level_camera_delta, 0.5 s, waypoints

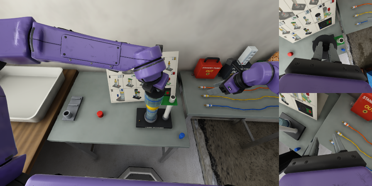R 370 485 384, -29 88 37, 76 -2 65, 48. L 65 388 321, 22 90 38, 87 0 -50, 22. Base. Head 3 53. Camera 689, 0 80 60, 100 0 0

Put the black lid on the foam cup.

R500500500 L500513500500500500491 B500500500
